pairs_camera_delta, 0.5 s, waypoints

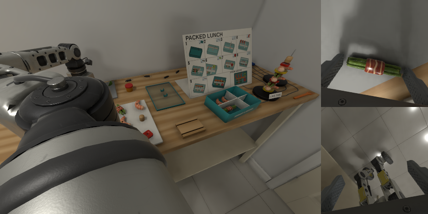R 391 228 -28, 0 73 68, 1 68 -73, 110. L -358 -63 644, 0 73 68, 93 25 -27, 104. Base. Head 59 43. Camera 418, 0 -74 -68

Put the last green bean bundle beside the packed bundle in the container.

R: position x=+1 y=+0 z=+0 rotation rx=-0.1 ry=-0.6 rz=-0.4 | L: position x=+0 y=+0 z=+0 rotation rx=+0.0 ry=+0.6 rz=+0.6 grip=-5 | base forward=+0 left=+0 turn_left=+0.0
